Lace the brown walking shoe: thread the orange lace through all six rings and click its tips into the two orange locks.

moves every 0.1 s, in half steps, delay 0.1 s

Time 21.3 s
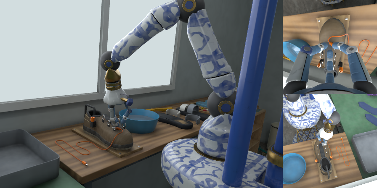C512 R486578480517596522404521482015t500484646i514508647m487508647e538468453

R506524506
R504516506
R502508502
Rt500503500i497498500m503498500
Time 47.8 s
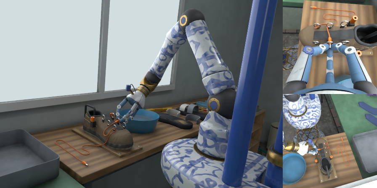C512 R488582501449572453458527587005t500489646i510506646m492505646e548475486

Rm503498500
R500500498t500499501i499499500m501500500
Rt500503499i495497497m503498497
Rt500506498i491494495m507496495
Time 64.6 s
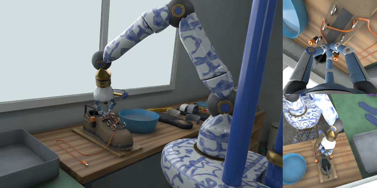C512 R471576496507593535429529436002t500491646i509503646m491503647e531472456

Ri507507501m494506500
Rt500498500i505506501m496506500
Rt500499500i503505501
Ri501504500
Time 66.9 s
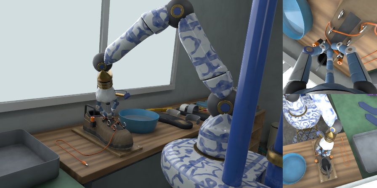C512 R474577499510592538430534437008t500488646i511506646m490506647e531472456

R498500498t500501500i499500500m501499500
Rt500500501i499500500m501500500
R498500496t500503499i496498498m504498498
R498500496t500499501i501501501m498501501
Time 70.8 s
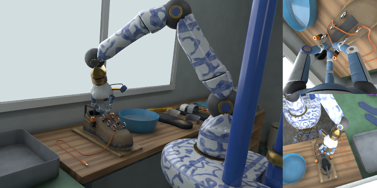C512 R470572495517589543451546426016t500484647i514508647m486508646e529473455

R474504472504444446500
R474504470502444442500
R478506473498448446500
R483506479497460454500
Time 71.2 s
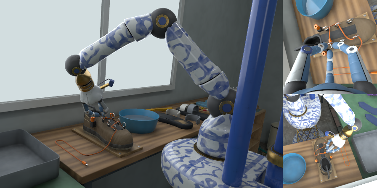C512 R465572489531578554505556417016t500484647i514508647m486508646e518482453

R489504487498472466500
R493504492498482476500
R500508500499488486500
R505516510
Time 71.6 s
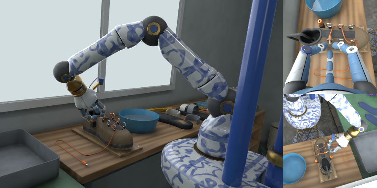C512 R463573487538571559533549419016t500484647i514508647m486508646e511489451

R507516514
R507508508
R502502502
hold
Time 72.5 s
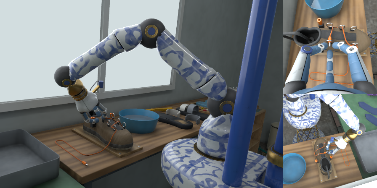C512 R465577489540572557538544418016t500484647i514508647m486508646e509491454

R504504506t500503499i495497498m503498499
R502502504t500506498i491495496m507496497
R502500502t500501500i499499500m501500500
Rt500503499i497498499m503498499
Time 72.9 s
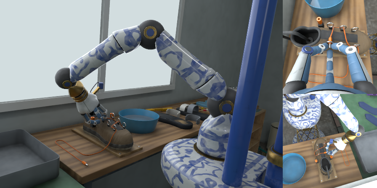C512 R465579491541572556539542418008t500488646i510506645m489506646e509492454

Rt500505498i495497497m505497497
Rt500504498i495497497m504498498
Rt500502500i498498499m501499500
Rt500501500
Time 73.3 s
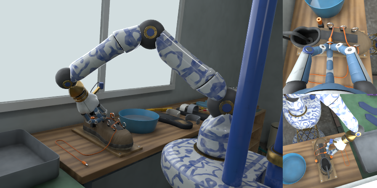C512 R466579491541572556539542418003t500490645i508506645m493504643e509491455

Ri498497499
Rt500502499i497496498m501500500
hold
hold
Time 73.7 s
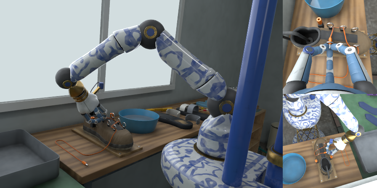C512 R466579491541572556539542418003t500490646i509506645m493504644e509491454

R489498487
R478496471
R477496453496492500500
R486494445492482499500
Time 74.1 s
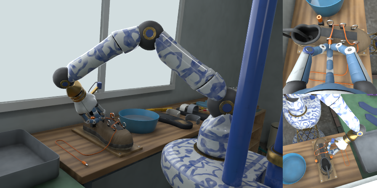C512 R463578488541572556539542418003t500489646i509506645m493504644e508493453

R498492438490476499500
R504492438488474501500
R510494445490476501500
R513496453490478499500
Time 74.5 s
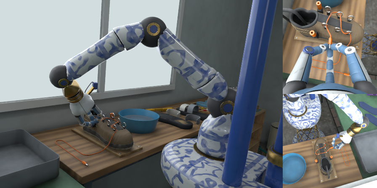C512 R461577475532576557552537423003t500489646i509506645m493504644e511489449

R515498455492480499500
R517498457492480501500
R519498457494480500500
R517498457494480498500
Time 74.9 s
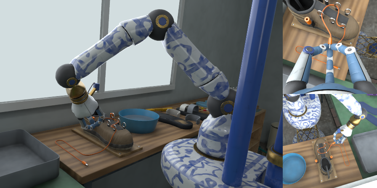C512 R464577465522579557564532430003t500489646i509506645m493504644e516483446

R517498457494480498500
R517498459494480500500
R517498459496478500500
R517498457496478498500
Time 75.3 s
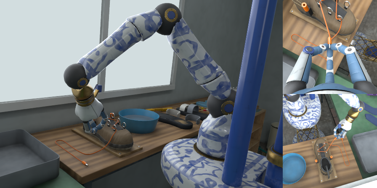C512 R468577456514581557574530440003t500489646i509505645m493504644e520479444

R517498455496480498500
R519500457498480500500
R517500459498478500500
R517502461498480500500
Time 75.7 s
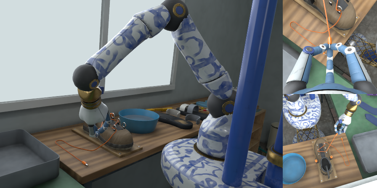C512 R471577447505582557583528452003t500489646i509505645m493504644e524475441

R512518475496484498500
R508538495494490498500
R501562518492496499500
R498580532490500501500
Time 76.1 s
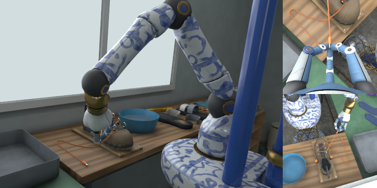C512 R473581441498583555588527462003t500489646i509505645m493504644e525475440

R498582532492500501500
R500572524t500504499i495496498m502499499
R501552512t500505498i494495497m503498498
R500534504498500500500t500504498i495496497
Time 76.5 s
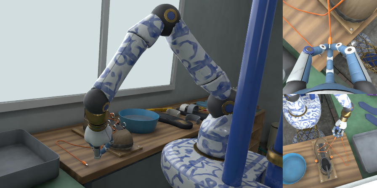C512 R473597447498586551589525461003t500489646i509505645m494504644e518481442

R500516500t500501499i499499499m501500500
Rt500499500i501500500m498501501
Rt500498500i502501500
Rt500498500i502501500m497502501
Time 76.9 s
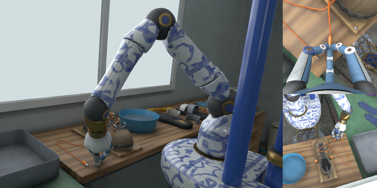C512 R473602448499586550589525461003t500489646i509506646m494503644e515483442

Rt500497500i502501500m497502500
Rt500496500i504502500m495503500
Rt500496500i504502500m494503501
Rt500497500m494503501
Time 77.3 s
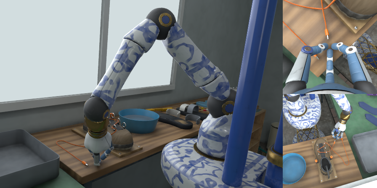C512 R473602448498586550589525461010t500485646i512507646m491505644e515483442

Ri503501501m496502502
Rt500499500
Rm498501501
Rm498502501
Rm497502501
hold
R500500500500502502500
R500496500497520512500m496502502
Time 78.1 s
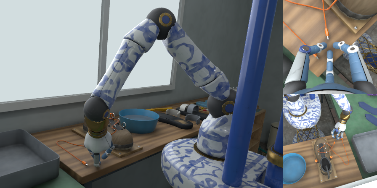C512 R473602448498586550589525461019t500482646i516509647m486508646e515483442

R500488500492540523500m496502502
R500482502488556529500
R500480504486566533500m501500500
R498482502488564531500
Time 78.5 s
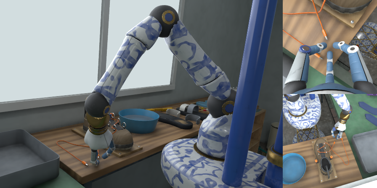C512 R473600448498589546571534438021t500482646i516509647m483510647e518481442

R498486504490558527500
R498490506490552523500m501499499
R498490506489548521500
R501490508491548519500
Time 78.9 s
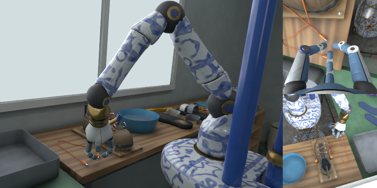C512 R472597448498592539530538412020t500482646i516509647m484510647e522477443

R499492510491550519500
R497492512489556521500
R497492514487562521500
R495492518486574523500
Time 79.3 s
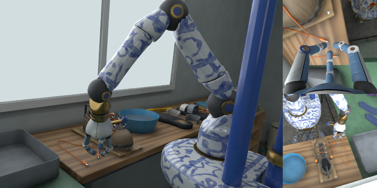C512 R472595450498594533489533406020t500482646i516509647m484509646e525475444

R494492522486584525500
R496492522484588523500
R496492522483590521500
R494492524483592519500
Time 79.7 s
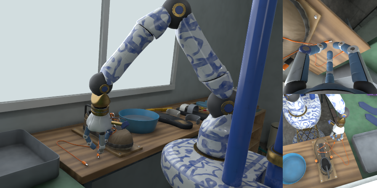C512 R471594454498597524433516428020t500482646i516509647m484509646e527473446

R494492522483590517500
R496492524485592513500
R496492522485588511500
R495494518486572507500
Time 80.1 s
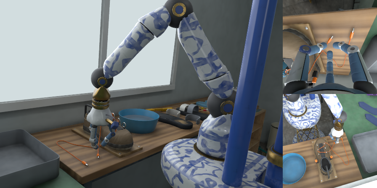C512 R470592459498599513401500486020t500482646i516509647m484509646e528473449

R497496514490552505500
R499498508496526502500
R500498502
R500498500500500500500
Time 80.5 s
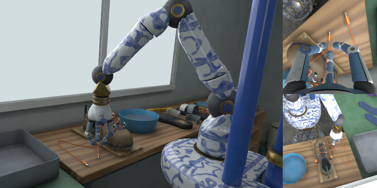C512 R469591462498600507404496526020t500482646i516509647m484509646e529473450

hold
R500500500t500499500m499501500
Rt500490504i508505503m492505503
Rt500470507i526515506m474515506
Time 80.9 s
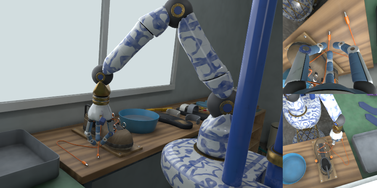C512 R469591462498600507404496526021t500482646i516509647m484509646e529473450

Rt500454504i544525503m457525503
Rt500449497i546527497m454527497
Ri533519494m467519494
Rt500479495
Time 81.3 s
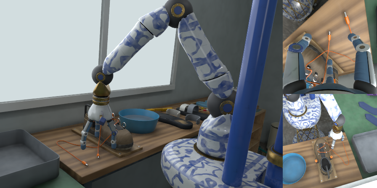C512 R469591462498600507404496526123t500430650i560535651m440535650e529473450

Rt500492497
hold
Rt500504500i498499500m502499500
Rt500510500i493496500m507496500
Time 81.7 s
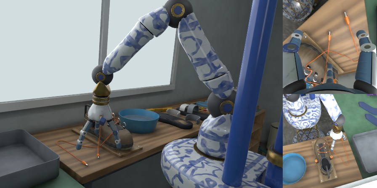C512 R469591462498600507404496526142t500417646i571541647m430541647e529473450

R500502500t500513500i490495500m510494500
Rt500511499i491495499m509494499
Rt500508499i492495499m509495499
R502502500t500505500i491495500m510494500
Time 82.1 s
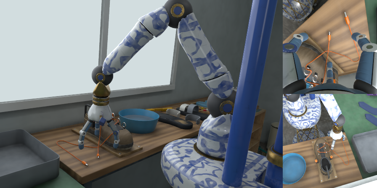C512 R469592462498600507404496526121t500432646i560535647m441534647e529473450

Rt500505500i490494500m511494500
Rt500505500i490494500m511494500
R500500500t500507500i490494500m511494500
R500502500t500508500i490494500m511494500
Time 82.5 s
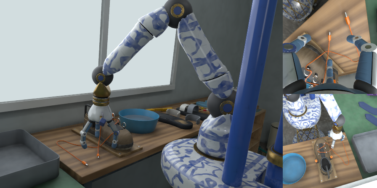C512 R469592461498600507404496526098t500439646i548528647m453527646e528473450

Rt500508500i490494498m511494496
R500502500t500509500i490494494m510494492
Rt500509500i490494490m511494487
Rt500509500i489494488m510494490
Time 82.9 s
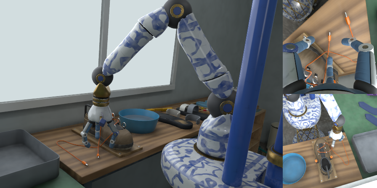C512 R469592461498600507404496526071t500449646i535520643m467519641e528473450

R500502500t500511494i490494491m509494494
Rt500512490i490495495m509495498
Rt500512487i491495498m505497499
R502500500t500511492i495497500m505497500
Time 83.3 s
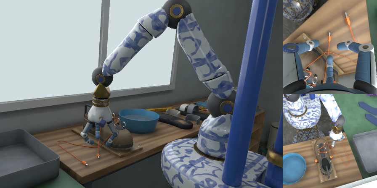C512 R469593461498600507404496526043t500463639i523514633m478513633e528473450

R502502500t500509496i496497500m505497500
R500502500t500507499i497498500m504498500
R500502500498500500500t500505499
Rt500505500i498499500
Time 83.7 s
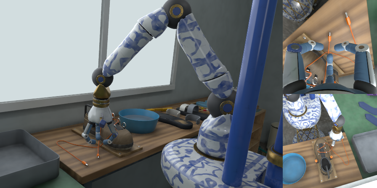C512 R470593461498600507404496526028t500474633i518510632m483510633e528473450

Rt500503500i500501500
Rt500504499i496498498m504497498
Rt500502500i499500500m500499500
R500502500t500502499i498498499m502498499
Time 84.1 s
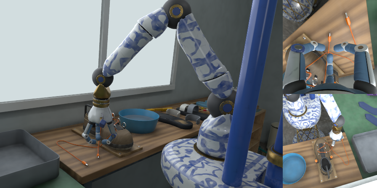C512 R470593461498600506404496526022t500479632i516509632m485509632e528473451

R498518504t500501500i501500501m498501501
R499536508t500501500
R499546512502500500500
R499546510e470524496
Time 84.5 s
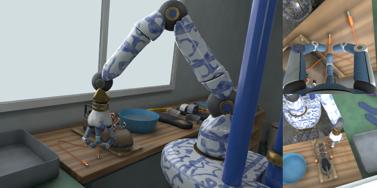C512 R469599463498600506404496526021t500480632i516509632m484509633e525475451

R500538506
R502528502
R500514502
R500504500
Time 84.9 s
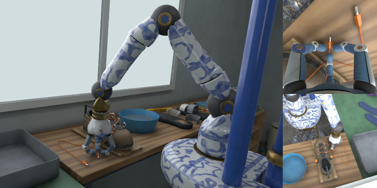C512 R469606464498600507404496526022t500481632i516509632m483509633e520479451

hold
hold
R500500500
R500504500
R500506500500498498500
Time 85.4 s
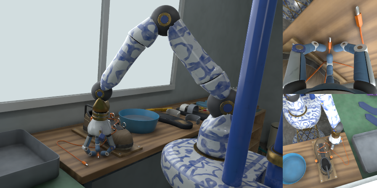C512 R469606464498600507404496526022t500481632i516509632m483509633e520480451

R500504500
R500504500
R500506500m500501500
R500500500
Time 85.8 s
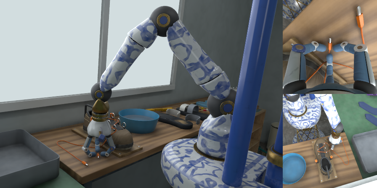C512 R469607464499600507403497525022t500481632i516509632m483509632e519480451

Rm500501501
Rm500501501
hold
Rm500501501
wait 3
R500502500t500502500i498499500m501500501
Rt500505500i496498500m504498501
hold
Rt500504500i496498500m504498500
Rt500504500i496498500m504498500
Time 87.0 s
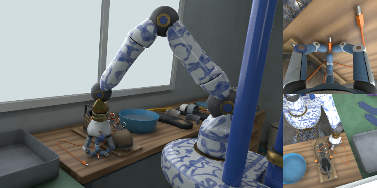C512 R469607464499600507403497525015t500485632i513508632m486508632e519480451

Rt500504500i496498500m504498500
Rt500504500i496497500m504498501
Rt500504500i496497500m504498501
Rt500504500i496497500m504498501
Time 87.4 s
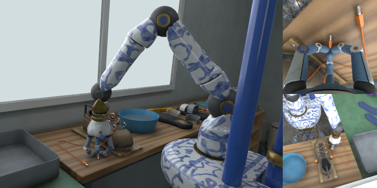C512 R469607464499600507403497525006t500489632i509505633m490506632e519480451

Rt500504501i495498500m500500501
R502504498t500505500i495497499m499501500
Rt500501499i498499499m501500500
Rt500503497i495496496m504497498
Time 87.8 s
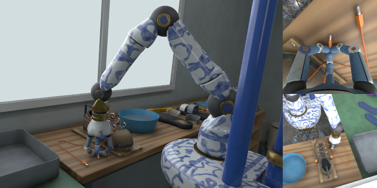C512 R469607464499600507403497525002t500492634i507505634m491506633e519480451

Rt500505496i492494494m507495496
Rt500507495i490494492m509495494
Ri491494493
Rm506497496
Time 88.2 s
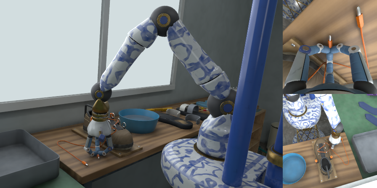C512 R469607464499600507403497525000t500492633i507505633m494503631e519480451

hold
hold
R500482500502498502500
R500458500504494504500
R496440504506492504500
